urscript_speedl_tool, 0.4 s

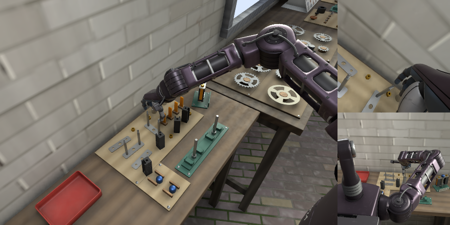R -51 573 577, 0 100 0, -72 0 69, 46, tips 12 -1 102, 12 79 103, 5 37 63, -8 34 55, -18 33 50. Base. Camera 1536, 0 70 71, 100 -1 0

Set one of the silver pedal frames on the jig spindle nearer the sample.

speedl(in_tool([-0.001, -0.001, 0.064, 0.00, 0.00, 0.00]), a=5)
rq_move(108)
set_thumb([0.000, 0.000, 0.000])
set_index([0.000, 0.000, 0.000])
set_middle([0.000, 0.000, 0.000])
set_ring([0.000, 0.000, 0.000])
set_little([0.000, 0.000, 0.000])
set_base([0.000, 0.000, 0.000])
